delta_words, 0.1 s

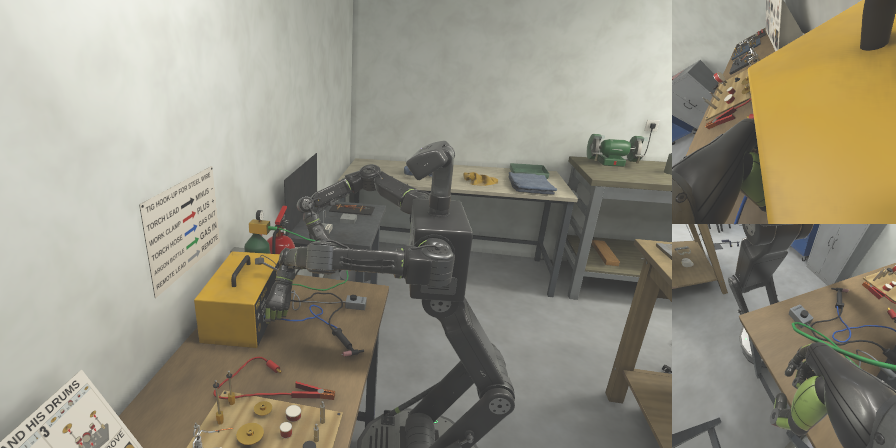R -23 831 1717, 23 91 35, 36 25 -90, 15, tips 17 26 107, 17 69 108, 6 43 74, -10 40 66, -21 39 60. L -219 899 1313, -20 98 2, 11 0 99, 1, tips 16 -35 105, 18 -57 109, 6 -45 63, -10 -44 56, -22 -42 51. Base. Camera 947, 0 38 92, 100 -1 0

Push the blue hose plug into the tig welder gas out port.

R left 1 down 1 tipaway 0 open 1t500499500i500500500m500500500r500500500l500500500 L left 7 away 1 tipaway 0 close 1t503481487i506526480m500499500r500500499l500500500 B500500500
